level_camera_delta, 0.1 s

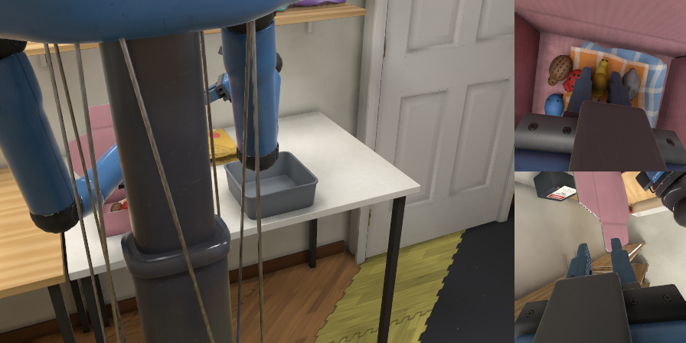R -180 509 1363, -89 45 1, -1 0 -100, 29. L -375 747 1264, -19 86 47, 93 0 37, 25. Base. Camera 1584, -1 48 88, 100 3 0

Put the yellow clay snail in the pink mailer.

R500500500 L499503500500500500498 B500500500
